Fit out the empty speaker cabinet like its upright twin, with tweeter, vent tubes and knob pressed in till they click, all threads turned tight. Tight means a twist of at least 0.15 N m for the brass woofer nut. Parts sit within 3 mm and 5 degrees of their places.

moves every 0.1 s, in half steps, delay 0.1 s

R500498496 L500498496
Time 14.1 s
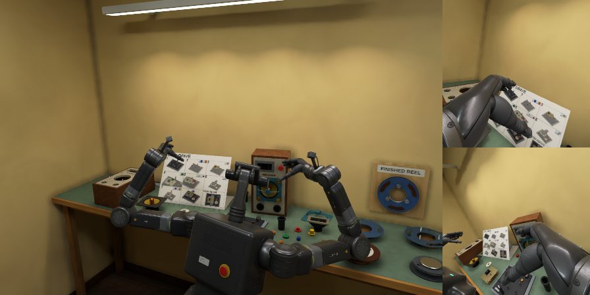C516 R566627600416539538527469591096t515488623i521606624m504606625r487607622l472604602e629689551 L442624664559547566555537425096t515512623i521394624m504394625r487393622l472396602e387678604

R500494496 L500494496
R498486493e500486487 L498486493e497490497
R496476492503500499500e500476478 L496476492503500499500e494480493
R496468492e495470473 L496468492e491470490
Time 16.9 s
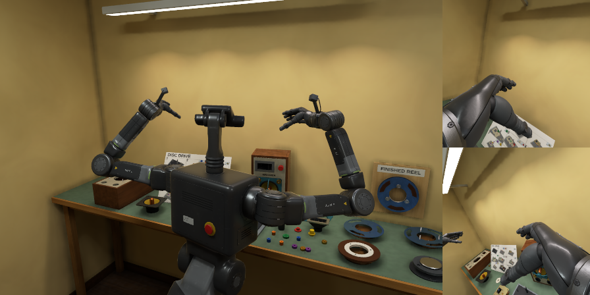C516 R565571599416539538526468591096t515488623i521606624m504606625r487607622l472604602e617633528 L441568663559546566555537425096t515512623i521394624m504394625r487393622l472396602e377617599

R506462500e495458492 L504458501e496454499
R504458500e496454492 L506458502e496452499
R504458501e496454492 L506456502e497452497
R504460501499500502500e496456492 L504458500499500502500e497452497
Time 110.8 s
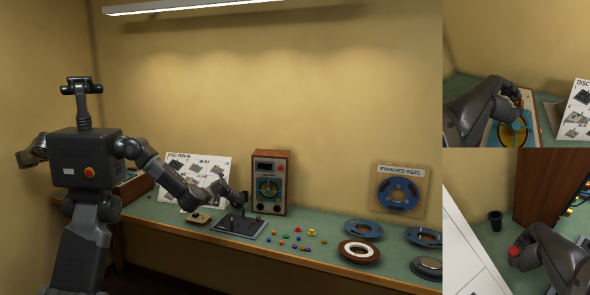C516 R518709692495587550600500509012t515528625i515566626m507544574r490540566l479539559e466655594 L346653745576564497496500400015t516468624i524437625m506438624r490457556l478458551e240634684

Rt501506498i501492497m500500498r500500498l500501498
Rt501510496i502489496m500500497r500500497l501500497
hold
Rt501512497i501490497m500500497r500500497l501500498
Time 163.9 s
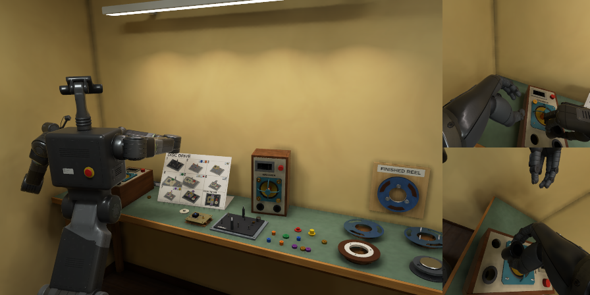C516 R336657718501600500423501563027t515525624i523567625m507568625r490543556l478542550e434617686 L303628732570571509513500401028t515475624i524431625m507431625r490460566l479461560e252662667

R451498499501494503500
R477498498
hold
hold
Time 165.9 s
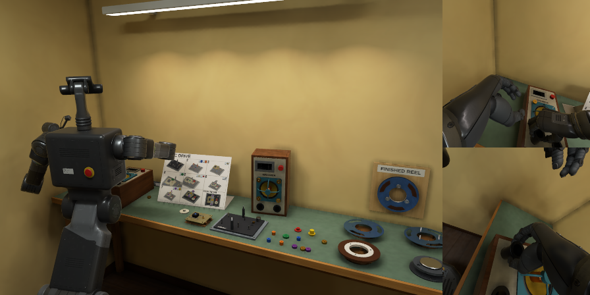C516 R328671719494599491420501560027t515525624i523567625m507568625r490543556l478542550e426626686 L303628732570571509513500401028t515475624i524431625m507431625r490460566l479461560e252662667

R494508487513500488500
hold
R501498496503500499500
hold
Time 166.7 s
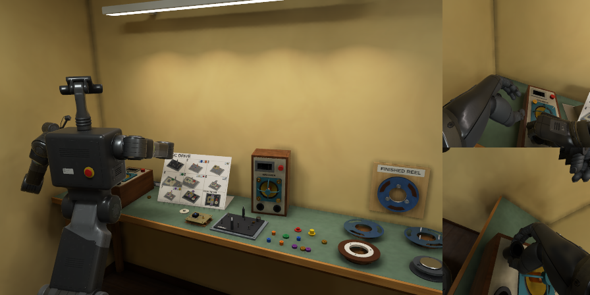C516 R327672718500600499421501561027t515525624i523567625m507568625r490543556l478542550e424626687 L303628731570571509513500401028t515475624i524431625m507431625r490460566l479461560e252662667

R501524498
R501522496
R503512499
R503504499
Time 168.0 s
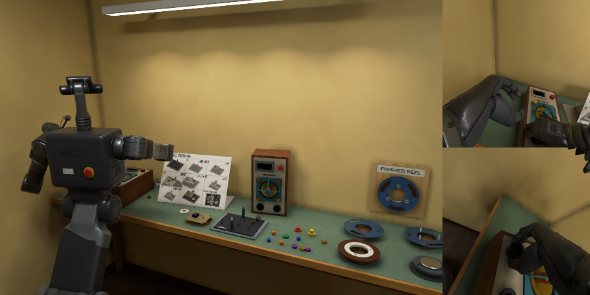C516 R327677718500600499421501561031t515523624i524568625m506569625r490543556l478542550e424629686 L303628731570571509513500401028t515475624i524431625m507431625r490460566l479461560e252662667

Rt500492500i500509500m500508500r500499502l501497503
Rr500498506l500499504
Rt500496500r500499504l500499503
Rr500497504l500500506
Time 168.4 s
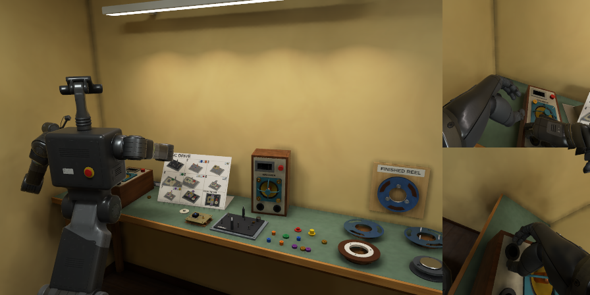C516 R327677718501600499421501561047t515516624i524578625m506578625r490541560l478540554e424629686 L303628731570571509513500401028t515475624i524431625m507431625r490460566l479461560e252662667

Rr500498504
hold
hold
Rr500501501l501500501
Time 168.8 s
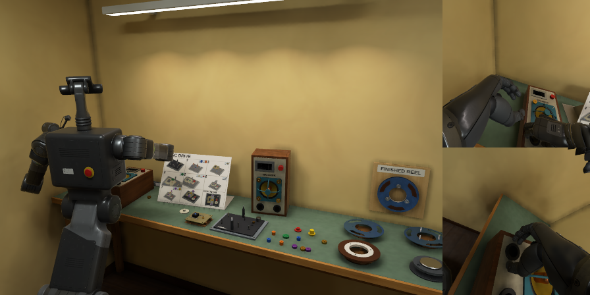C516 R327677718501600499421501561048t515515624i524578625m506578625r490539564l478539559e424629686 L303628731570571509513500401028t515475624i524431625m507431625r490460566l479461560e252662667

R501496498r500501501
R501492498r500501501
R501472498r500501501
R501452496
R501444498e500464511
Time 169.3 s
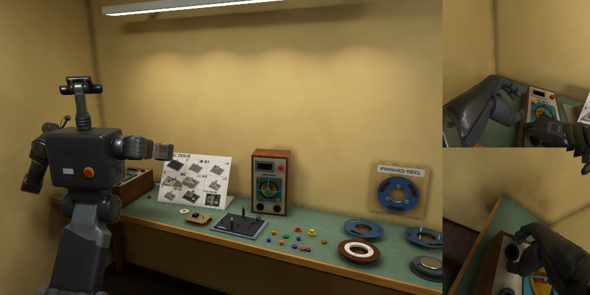C516 R327674718500600499421501561048t515515624i524578625m506578625r490540565l479539560e424626687 L303628731570571509513500401028t515475624i524431625m507431625r490460566l479461560e252662667

R503452499
R503470499
hold
hold
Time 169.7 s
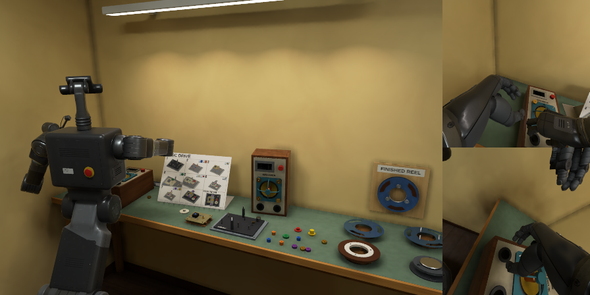C516 R327666718501600499420501561048t515515624i524578625m506578625r490540566l479539560e424622688 L303628731570571509513500401028t515475624i524431625m507431625r490460566l479461560e252662667

hold
R501500498t500502500i500499500m500499500
R501502498t500507499i500497499m500497499r500500499l500500499
R503504497t500505500i500495500m500495500r500500501l500499500
R503504497t500504500m500495500
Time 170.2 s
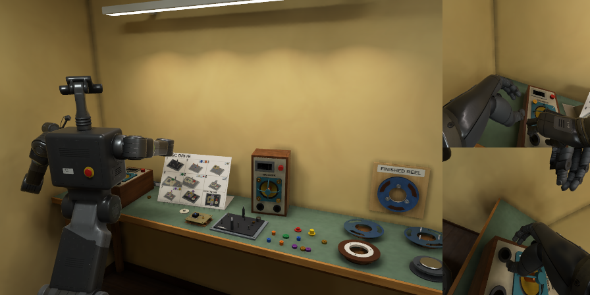C516 R327666718501600499420501561043t515519624i524576625m506576625r490540565l479539559e424622688 L303628731570571509513500401028t515475624i524431625m507431625r490460566l479461560e252662667

R503504499t500503500i500496500m500496500r500500501
R501504498t500503500i500496500m500495500
R501502498t500503500i500496500m500495500l500501500
R503502499t500503500i500496500m500495500
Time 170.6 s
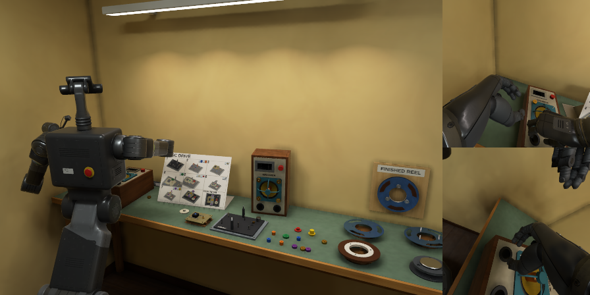C516 R327668718501600499420501561033t515522624i524571625m506570625r490540566l479538560e424623688 L303628731570571509513500401028t515475624i524431625m507431625r490460566l479461560e252662667

R503504499502500501500t500503500i500496500m500495500
R503504499t500506500i500496500m500495500
R503502497t500503500i500496500m500495500
R503502497t500505500i500496500m500495500
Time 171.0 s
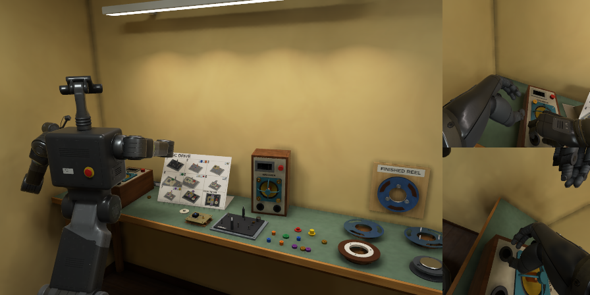C516 R327669718500600500420500561023t515527624i524566625m506564625r490540566l478539560e424624688 L303628731570571509513500401028t515475624i524431625m507431625r490460566l479461560e252662667

R501504498i500496500m500496500
R501504498t500504500i500496500m500495500
R501504498t500504500i500496500m500496500
R503504499t500504500i500496500m500495500
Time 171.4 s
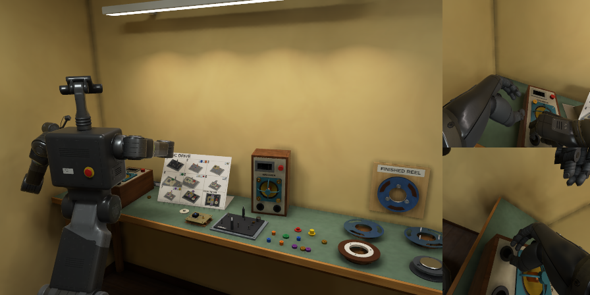C516 R327670718500600500420500561013t515532624i524561625m506558625r490540566l478539560e424624687 L303628731570571509513500401028t515475624i524431625m507431625r490460566l479461560e252662667

R503506499t500504500i500496500m500495500
R503510499t500504500i500495500m500495500
R503520497t500504500i500495500m500496500
R501526496t499504500i500495500m500497500
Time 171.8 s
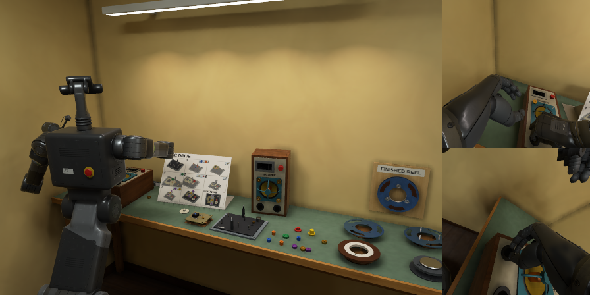C516 R327672718500600500420500561004t516536624i524556625m506553626r490540566l478539560e424625687 L303628731570571509513500401028t515475624i524431625m507431625r490460566l479461560e252662667

R501526498t499504500i500495500
R501518498t500504500
R501510498t500504500
R503506497t500503499i499498499m500498499r500500499
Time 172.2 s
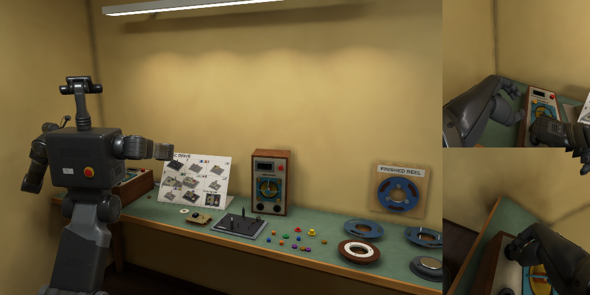C516 R327676718500600500420500561000t515540624i524551625m506551626r490540566l478539560e424628686 L303628731570571509513500401028t515475624i524431625m507431625r490460566l479461560e252662667

Rt501508498i499496499m500496498r500500498l501500498
Rt501504498i499498499m500498498r500500497
Rm499498499r500500497l501500497
R505512498r500500497
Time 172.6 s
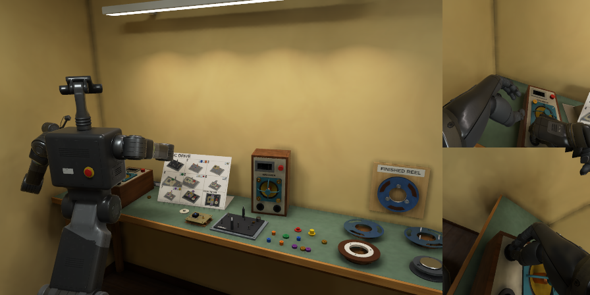C516 R327677718500600500420500561000t515541624i523550625m507550625r490540564l479539558e424628686 L303628731570571509513500401028t515475624i524431625m507431625r490460566l479461560e252662667

R505518498t500504499l500500498
R505524498m500498499r500501498l500501498
R508528496i500499500
R508534496
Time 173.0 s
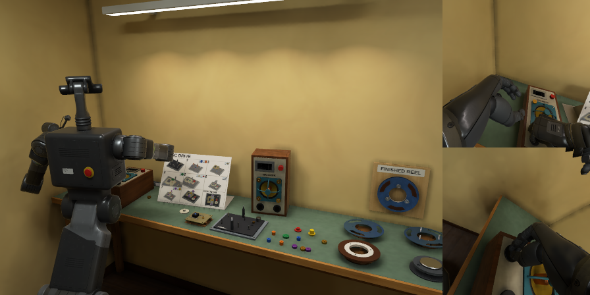C516 R326677718499600501420499561000t514540624i523548624m506549625r490541561l479540555e424629686 L303628731570571510513500401028t515475624i524431625m507431625r490460566l479461560e252662667

R510538497
R510540495
hold
Rt501505498i501503501
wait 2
R513544494
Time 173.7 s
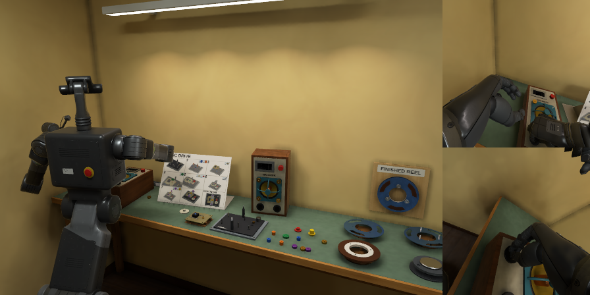C516 R326677718497600501421498561000t514539624i523546623m506548624r490541561l479540555e424630686 L303628731570571510513500401028t515475624i524431625m507431625r490460566l479461560e252662667

R513548494t501505499
R514554492i501504502
R514558492
R501500503500500500500t501505498i502505502
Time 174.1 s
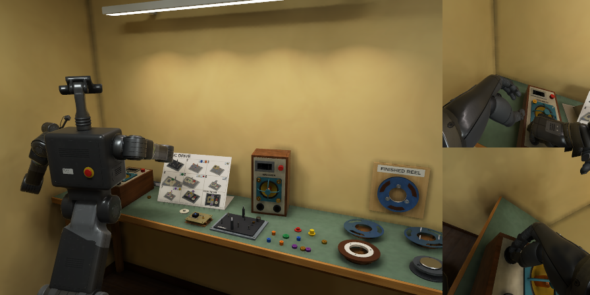C516 R325677718497600501421497561000t513538625i522544623m506547624r490541561l479540555e424630685 L303628731570571510513500401028t515475624i524431625m507431625r490460566l479461560e252662667

Rt501505498i502507502m500502501
Rt501502499i502507502m500503501r500500502l500500502
Rt500498500i501506501m500505501r500499504l500500503
Rm501506501r500499505
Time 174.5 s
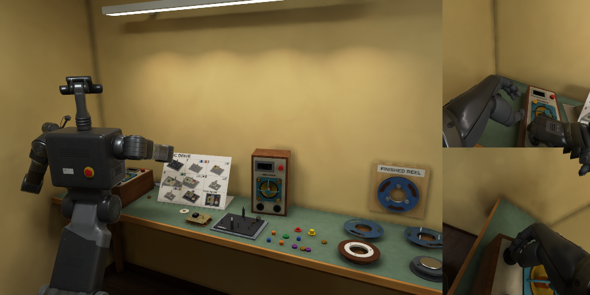C516 R325677719496600501421497561000t514539624i524549624m506549624r490541562l479540556e424630685 L303628731570571509513500401028t515475624i524431625m507431625r490460566l479461560e252662667

Ri501507502m501506502r500499503
R508496496m501505502l500499501
R516486491i500507502m500505502
R524472488t500501501i500505502l500499501
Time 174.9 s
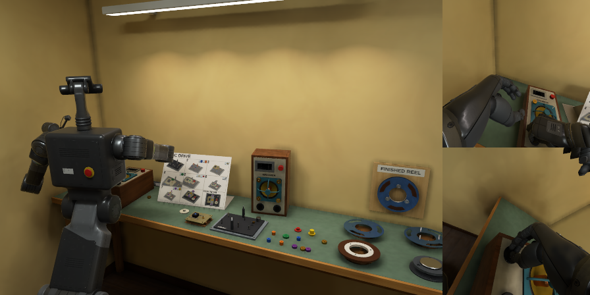C516 R326677718497600501421497561002t514538624i524555625m507555625r490540566l479540558e424630685 L303628731570571509513500401028t515475624i524431625m507431625r490460566l479461560e252662667

R531458486i499500500m499500500
R551466478499500497500t501501500i500497499l500500501
R579486465i500497499m500498500e570484479
R589502463500500496500
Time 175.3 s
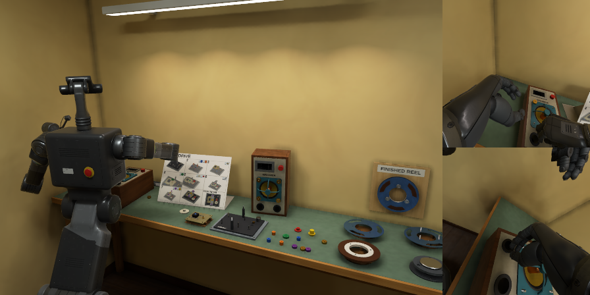C516 R337670714498600501420498561001t515539624i524555625m506555626r490540566l478539559e435627683 L303628731570571509513500401028t515475624i524431625m507431625r490460566l479461560e252662667

R579510465498500495500
R550520476
R521528489m500500499
R505530498
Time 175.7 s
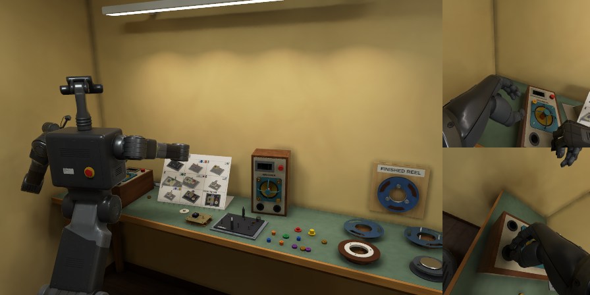C516 R348674709500600500421500561001t515539624i524555625m506555626r490540566l478539559e445627678 L303628731570571509513500401028t515475624i524431625m507431625r490460566l479461560e252662667

R500524500
R501514498
Rt500501500i500499500
Rt501506498i499497499m500498499r500501499l501500499
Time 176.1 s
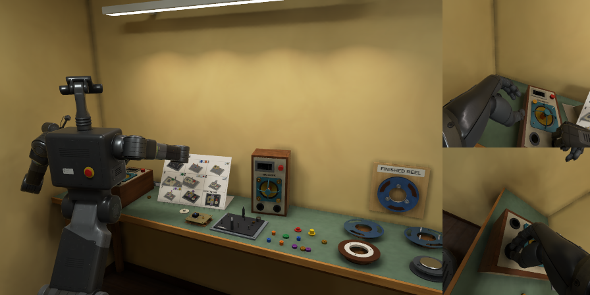C516 R348677709500600500420500561001t515539624i524554625m506555625r490540566l478539559e445629677 L303628731570571510513500401028t515475624i524431625m507431625r490460566l479461560e252662667

Rt502510497i499495498m500495498r500500497l501500497
Rt502512496i499495498
R499514502r500500497
R499522502t500498501i501504501m500503502r500500502l500500502
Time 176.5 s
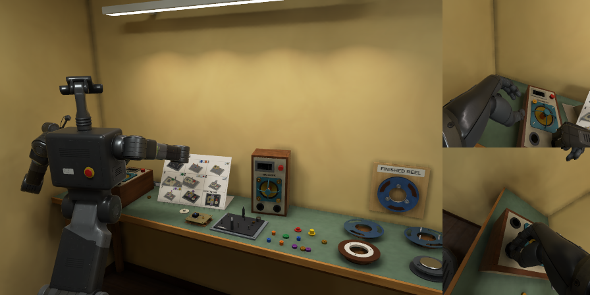C516 R349677709500600500420500561000t515541623i523551624m506551624r491540563l479540557e445629677 L303628731570571510513500401028t515475624i524431625m507431625r490460566l479461560e252662667

R499528502l500500502
R501534503
R501540503t501498501r499501502l500500501
R504548501
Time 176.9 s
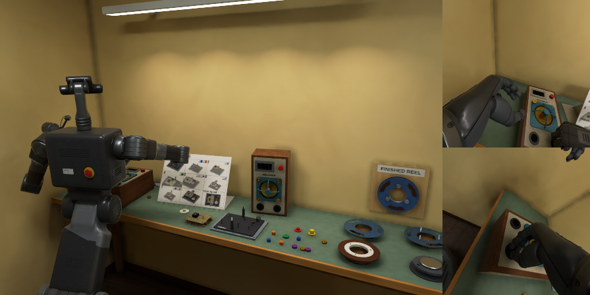C516 R348677709500600500420499560000t514539624i524554625m506554625r491540565l479539559e445629677 L303628730570571510513500401028t515475624i524431625m507431625r490460566l479461560e252662667

R500500504500500500500t502499502
hold
hold
R500502500t500500499
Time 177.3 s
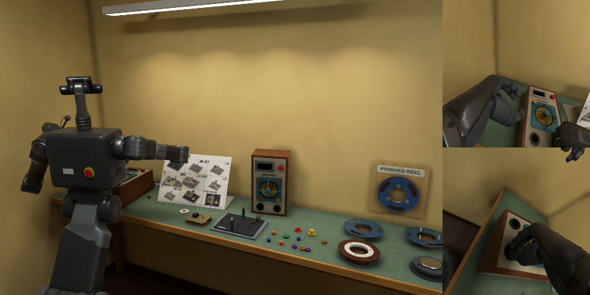C516 R348677709500600500420500560000t515538625i524554625m506554625r490541566l479539559e445629677 L302629732570571509513500401028t515475624i524431625m507431625r490460566l479461560e252662667

Rt500501499i500501501
R505496498m500502500
R506480496i500502501m500501500
R510464495500502500500
